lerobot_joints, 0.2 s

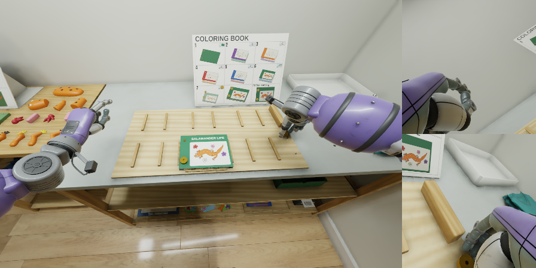R joints 88 59 -71 102 36 -91 99, 538 -362 28, 0 0 -100, 54 -84 0, 31, tips 15 24 124, 24 69 125, 6 69 125, -10 40 66. L joints 59 79 -60 121 -44 -40 117, 553 293 114, 75 -8 -66, -66 7 -75, 0, tips 33 -78 95, 29 -110 121, 5 -40 64, -10 -38 59. Torso joints 383. Base. Head -3 49. Camera 179 -5 458, 65 -4 -76, -6 -100 0
{"right_j1.pos": 87.9, "right_j2.pos": 59.5, "right_j3.pos": -70.5, "right_j4.pos": 102.2, "right_j5.pos": 36.1, "right_j6.pos": -90.9, "right_j7.pos": 99.3, "right_grip.pos": 32, "right_thumb_x.pos": 15.2, "right_thumb_y.pos": 23.7, "right_thumb_z.pos": 124.2, "right_index_x.pos": 23.5, "right_index_y.pos": 69.4, "right_index_z.pos": 125.4, "right_middle_x.pos": 6.4, "right_middle_y.pos": 69.2, "right_middle_z.pos": 125.2, "right_ring_x.pos": -9.9, "right_ring_y.pos": 40.2, "right_ring_z.pos": 66.1, "left_j1.pos": 58.9, "left_j2.pos": 78.8, "left_j3.pos": -60.1, "left_j4.pos": 120.5, "left_j5.pos": -43.8, "left_j6.pos": -39.6, "left_j7.pos": 116.7, "left_grip.pos": 0, "left_thumb_x.pos": 32.5, "left_thumb_y.pos": -78.2, "left_thumb_z.pos": 94.7, "left_index_x.pos": 29.0, "left_index_y.pos": -109.9, "left_index_z.pos": 121.1, "left_middle_x.pos": 5.3, "left_middle_y.pos": -40.5, "left_middle_z.pos": 64.0, "left_ring_x.pos": -9.7, "left_ring_y.pos": -37.6, "left_ring_z.pos": 58.6, "t1.pos": 382.5, "forward.pos": 0.0, "left.pos": 0.0, "turn_left.pos": 0.0, "pan.pos": -3.5, "tilt.pos": 49.4}

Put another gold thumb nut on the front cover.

{"right_j1.pos": 87.9, "right_j2.pos": 59.5, "right_j3.pos": -70.5, "right_j4.pos": 102.3, "right_j5.pos": 36.1, "right_j6.pos": -90.9, "right_j7.pos": 99.3, "right_grip.pos": 24, "right_thumb_x.pos": 15.1, "right_thumb_y.pos": 27.0, "right_thumb_z.pos": 124.2, "right_index_x.pos": 23.5, "right_index_y.pos": 64.4, "right_index_z.pos": 125.3, "right_middle_x.pos": 6.4, "right_middle_y.pos": 64.2, "right_middle_z.pos": 125.2, "right_ring_x.pos": -9.9, "right_ring_y.pos": 39.5, "right_ring_z.pos": 66.2, "left_j1.pos": 58.9, "left_j2.pos": 78.8, "left_j3.pos": -60.1, "left_j4.pos": 120.5, "left_j5.pos": -43.8, "left_j6.pos": -39.6, "left_j7.pos": 116.7, "left_grip.pos": 0, "left_thumb_x.pos": 32.5, "left_thumb_y.pos": -78.3, "left_thumb_z.pos": 94.8, "left_index_x.pos": 29.1, "left_index_y.pos": -109.6, "left_index_z.pos": 121.2, "left_middle_x.pos": 5.3, "left_middle_y.pos": -39.9, "left_middle_z.pos": 64.2, "left_ring_x.pos": -9.7, "left_ring_y.pos": -37.6, "left_ring_z.pos": 58.6, "t1.pos": 382.5, "forward.pos": 0.0, "left.pos": 0.0, "turn_left.pos": 0.0, "pan.pos": -3.5, "tilt.pos": 49.4}
